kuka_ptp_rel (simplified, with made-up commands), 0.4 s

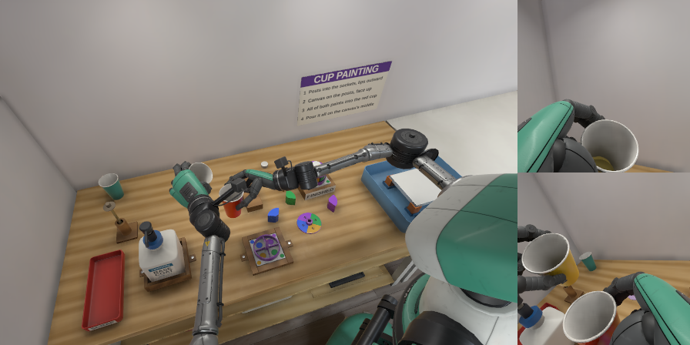R joints 101 33 -88 101 39 -41 127, 630 78 216, 23 84 -50, 97 -25 1, 53, tips 15 11 125, 24 80 125, 6 79 125, -10 43 55, -22 42 51. L joints 121 53 -104 99 33 -28 103, 705 135 296, 56 -52 -64, -81 -18 -56, 52, tips 15 -12 124, 24 -79 125, 6 -79 125, -10 -43 56, -22 -42 50. Torso joints 180. Base. Camera 220 387 848, 48 -49 -72, -73 -68 -3

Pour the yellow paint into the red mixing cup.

R: PTP_REL {A1 -0.06, A2 -0.08, A3 -0.03, A4 -0.19, A5 0.04, A6 0.12, A7 -0.05}
R: GRIP(38.7)
L: PTP_REL {A1 -4.38, A2 1.59, A3 4.06, A4 5.80, A5 -14.44, A6 -4.24, A7 4.52}
L: GRIP(37.7)
